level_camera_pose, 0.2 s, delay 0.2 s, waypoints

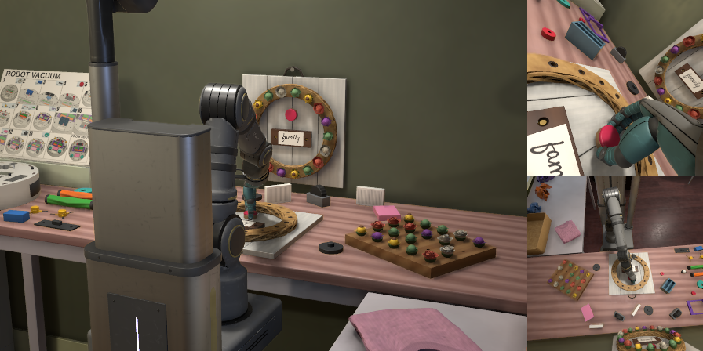R -35 571 1829, 0 100 0, -4 0 100, 27, tips 14 17 105, 20 57 105, 5 57 105. Base. Camera 1381, 0 25 97, 100 0 0
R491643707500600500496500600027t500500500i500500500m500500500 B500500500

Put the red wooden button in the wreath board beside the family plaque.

R491645707500600500495500600012t502524493i498487496m500489496
